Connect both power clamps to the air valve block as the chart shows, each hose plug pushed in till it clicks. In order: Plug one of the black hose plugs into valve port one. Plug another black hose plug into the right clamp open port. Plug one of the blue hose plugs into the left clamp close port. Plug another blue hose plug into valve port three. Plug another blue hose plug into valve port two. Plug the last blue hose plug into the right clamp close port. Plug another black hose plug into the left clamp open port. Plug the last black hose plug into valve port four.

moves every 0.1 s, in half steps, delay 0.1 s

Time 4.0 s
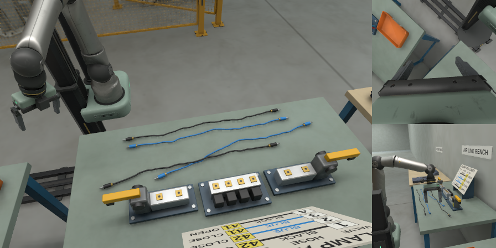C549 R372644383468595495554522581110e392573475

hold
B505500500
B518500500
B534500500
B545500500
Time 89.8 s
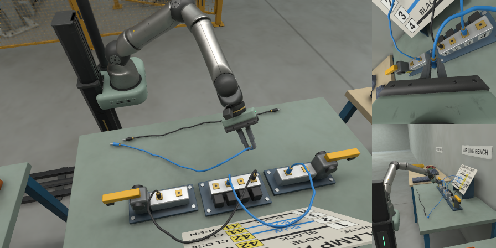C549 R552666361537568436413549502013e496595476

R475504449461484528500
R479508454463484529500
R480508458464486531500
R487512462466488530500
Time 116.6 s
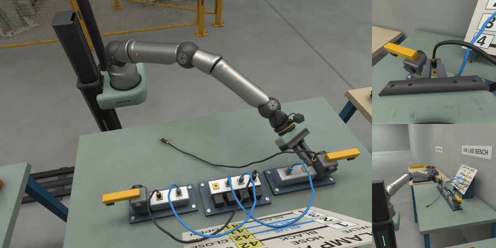C549 R603675352555543428421500439013e500626446

hold
hold
hold
hold
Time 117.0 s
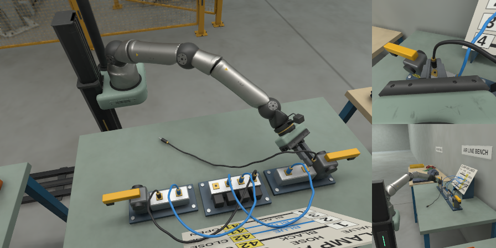C549 R604675352555543428421500439013e500627445

hold
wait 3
R498502501
R499508503
R501514504
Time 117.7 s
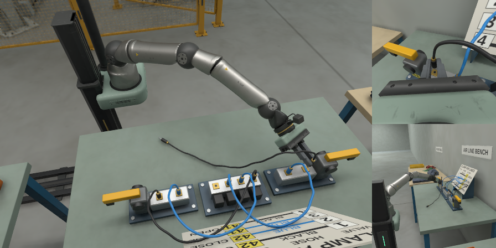C549 R603675352555543428421500439013e500627446

R501518502
R498516501
R499516503
R501518502
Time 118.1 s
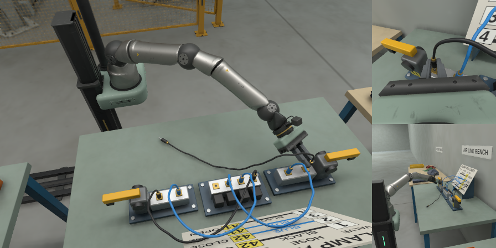C549 R603679353555543428421500439013e501628447

R500520500
R500522500501500502500
R500528500
R500526500
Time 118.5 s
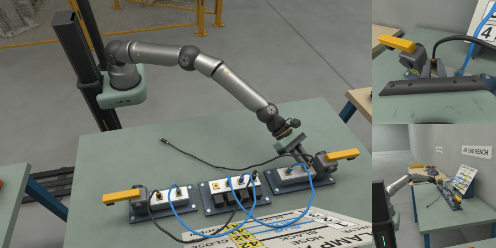C549 R603682353555542428421500439013e502631447

R500528500
R500532500
R500534500
R500536500
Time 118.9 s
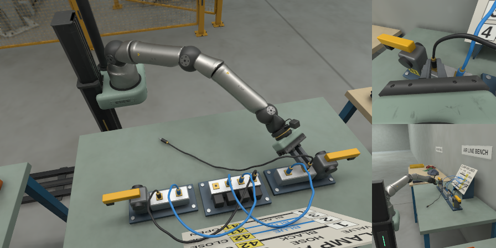C549 R603682353555541427421500439013e502632448

R500538500
R500532500
R500536500
R500538500
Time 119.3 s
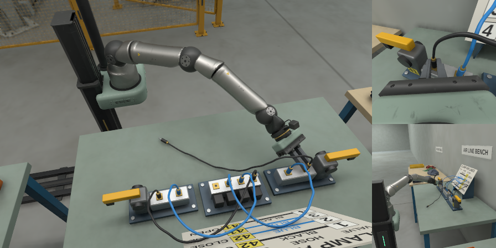C549 R603683353555541427421500439013e503633448

R500540500
hold
R500542500
hold
hold
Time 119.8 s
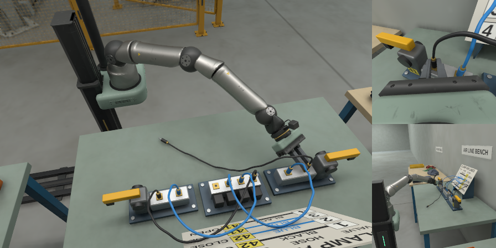C549 R603683353556540427421500439013e503634449

R502512499503500503500
R500518500506500504500
R500512500
R500506500
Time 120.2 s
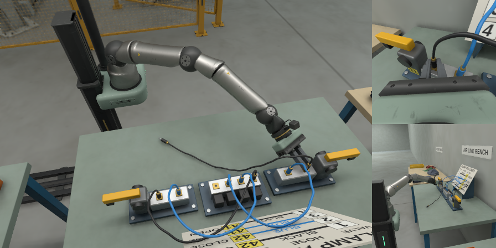C549 R603683353555542428420500439013e503633448

R500504500
R500502500
hold
hold
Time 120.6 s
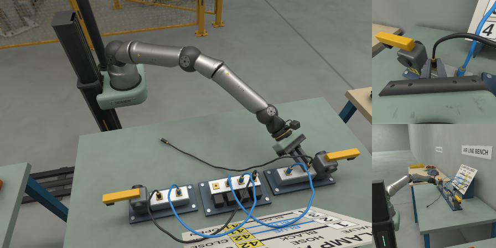C549 R603683353555543428421500439013e502632447

R500502500500500500518
hold
hold
hold
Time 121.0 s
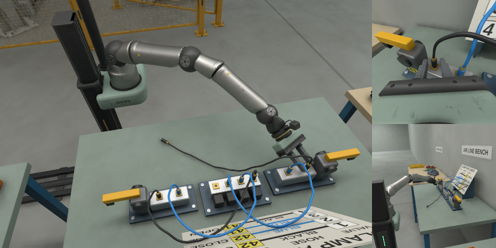C549 R603684353555543428421500439031e502632447

R495494510
R483484525
R467466540503496501500
R450452552508490504500
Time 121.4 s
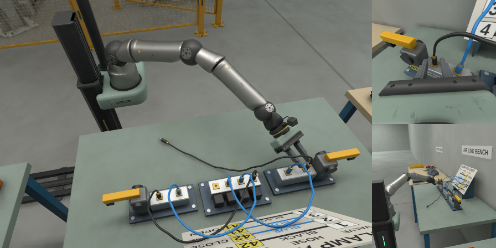C549 R601681357555543429421500439031e503628452

R444456546515488506500
R456474533517486507500
R469486521518484509500
R473488521518484509500
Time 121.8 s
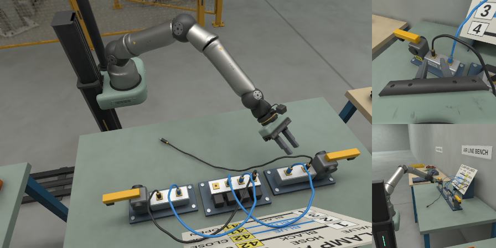C549 R591673365560552439427503432031e497606458

R473478520517484507500
R473478521518486509500
R470478518518486511500
R467480515518486511500
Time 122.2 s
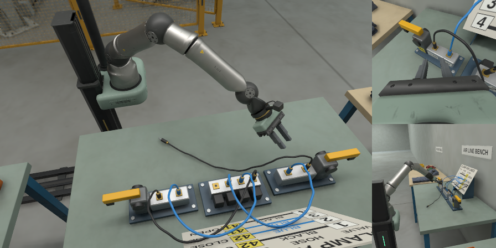C549 R584670370561563453434508425031e478595438

R457480516521488514500
R433480526528488522500
R404478534533488529500
R385480536531490536500
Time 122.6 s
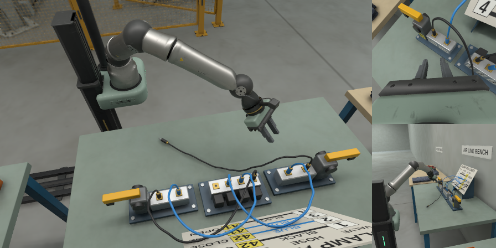C549 R572666375555579471440513421031e461593424

R377490536526494540500
R374498533521498539500
R370504528518498541500
R370512526514496542500
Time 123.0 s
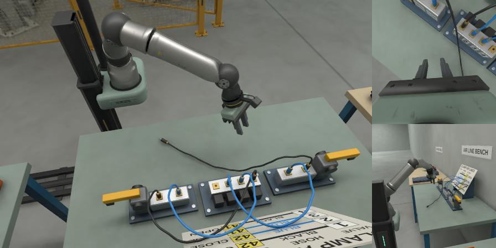C549 R545664383531594488439510421031e447586422

R372518526514496542500
R373524523514494542500
R374530521515492539500
R374534521519492538500e470500491
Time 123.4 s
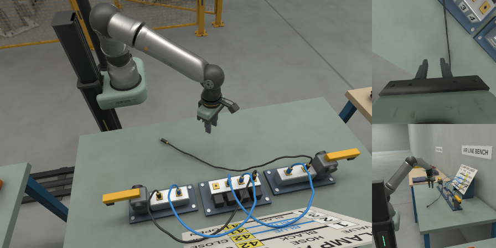C549 R516669389501600498441499419031e439581425

R376540520520492535500e470506485
R382550520522492529500e461516473
R392554519520492523500e446530459
R408558514515496514500e448528464
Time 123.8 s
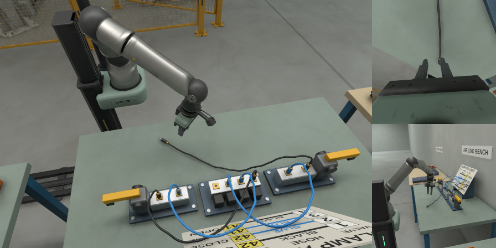C549 R490679394477597512447498416031e431581422

R429556513509498508500e455526473
R456548513e464526474
R475534508e480520484
R491516503e494508494
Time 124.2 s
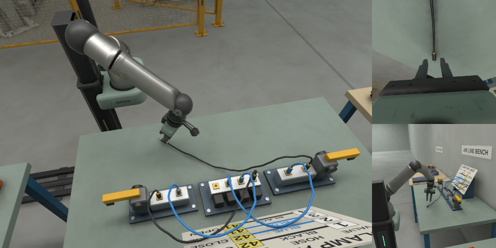C549 R476691396472595517448500415031e421588415

R498504501
hold
hold
R495510504502504499500
R488520508502508499500
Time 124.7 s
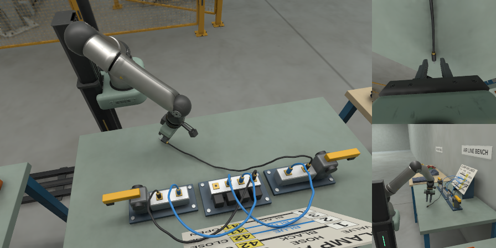C549 R476692397472595517448500415031e420589414

R486528509500508500500
R488532508
R490532508500502500500
R492528507
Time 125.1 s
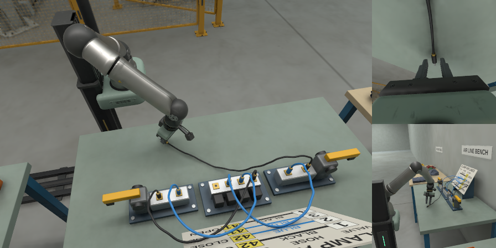C549 R473698399473594519444500417031e419590413

R493522504
R495518504
hold
hold
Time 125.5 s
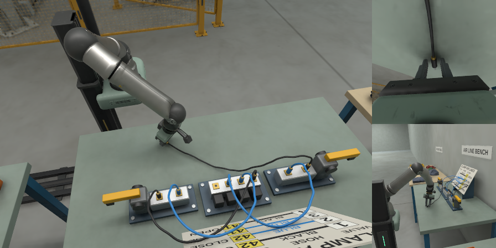C549 R471703400473594519444500417031e419592412

hold
R500500500500500500469
hold
hold
hold
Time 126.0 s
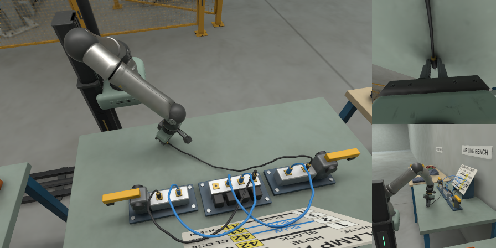C549 R471703400473594519444500417014e420592412

R500488500
R499464498
R501436496
R504412492
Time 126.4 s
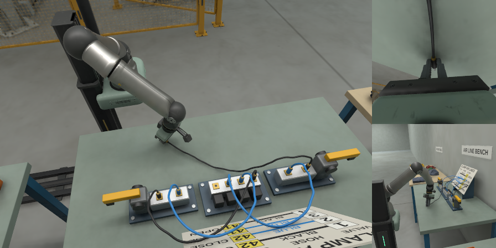C549 R471700400473594519444500417013e419590413

R506398485499502498500e475464533
R507390477499502496500e465478522
R508388468496504495500e461490511
R513388464494506494500e467494509
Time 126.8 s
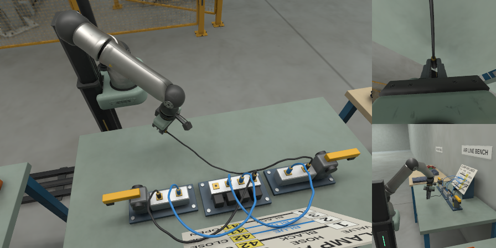C549 R472678396475595518443500418013e413582420

R515390457492508490500e472500503
R517392450491510486500e481496506
R519396443488512483500e492488513
R524398439484514482500e501484516
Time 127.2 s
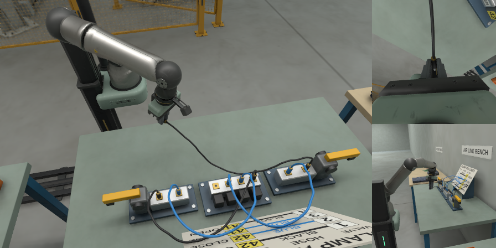C549 R476653387484598513438501421013e407581422

R527402434480514479500
R529404429477516476500
R532408424475518475500
R536412418473518475500
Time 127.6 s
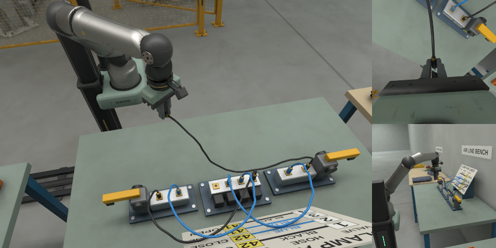C549 R481631373500600500430500429013e408578425

R541418413468520475500
R544424412466522473500
R545436413464522474500
R546450415462522475500e520502498
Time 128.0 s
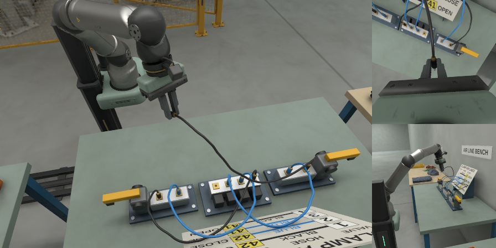C549 R490612354518596477420500440013e414577426

R546464424461522477500e515500501
R545480432459524478500e513492508
R544496441458524480500
R543510452458522482500
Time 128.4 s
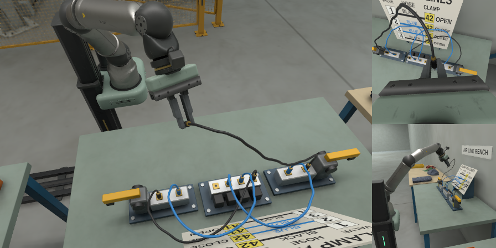C549 R500604337526581447410500456013e418577426

R542526461456522483500
R539540472455520485500
R537558486458518487500e545488521
R536580494460516488500
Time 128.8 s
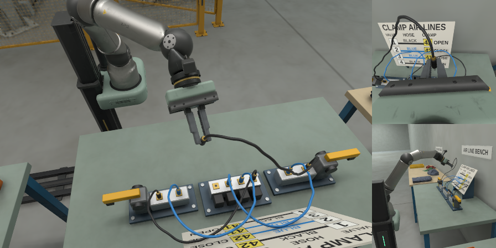C549 R509608328523556420404500472013e425573431

R535598505468510492500
R535608516477502495500
R525614523489500497500
R520618527496500499500
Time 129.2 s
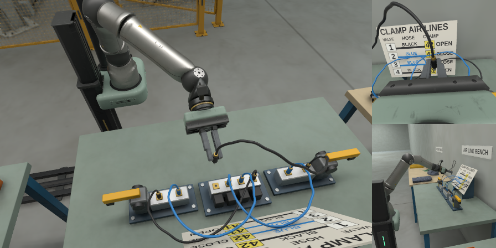C549 R516628328519533407402500479013e435576430

R516616528e525544460
R511616526e522550457
R505612522e523550461
R504604520e522550463
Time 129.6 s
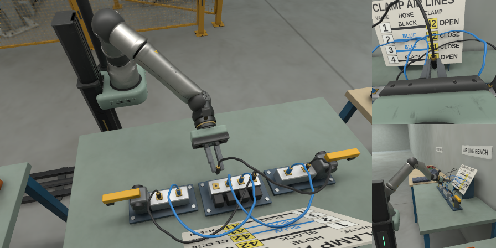C549 R520654334519531407402500480013e441585421

R503584514e518544471
R501560508e514534479
R499536504
R498516501
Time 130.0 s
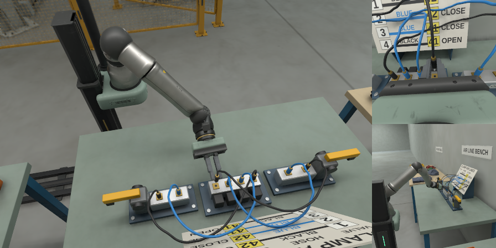C549 R521673337520531407402500479013e445595415

hold
hold
hold
hold
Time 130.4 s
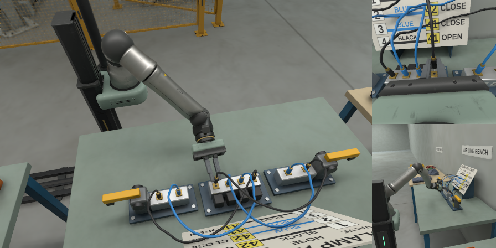C549 R520675337519531407402500480013e446596414

hold
hold
hold
hold
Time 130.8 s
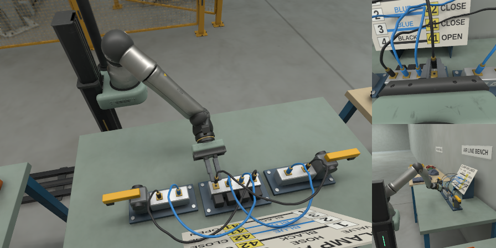C549 R520675337519531407402500480013e446596414

hold
R500502500
R502508499
R504514501
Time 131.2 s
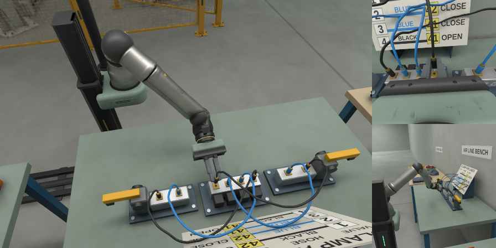C549 R520675337519531407402500480013e446596414

R504516501
R504516501
R503518501
R500518500
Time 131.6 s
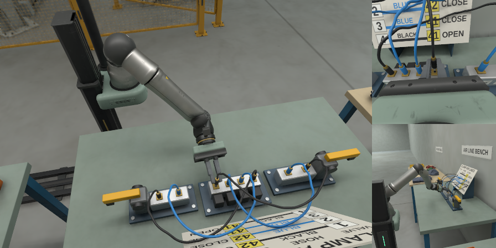C549 R521678337519531407402500480013e447598413

R500518500
R502522499
R502524499502500499500
R502522499
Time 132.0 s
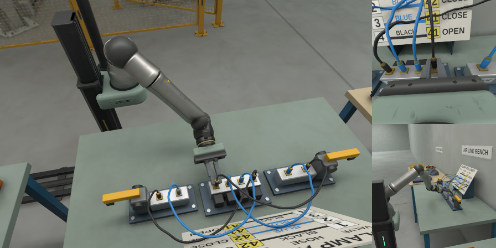C549 R521682338519530407402500480013e449601412

R502524499
R502526499
R502526499
R502522499
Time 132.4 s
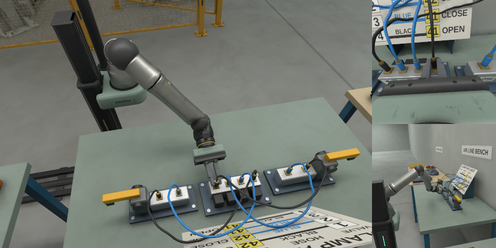C549 R521683338519529406402500480013e449602411

R502524499
R502528499
R502530499
hold
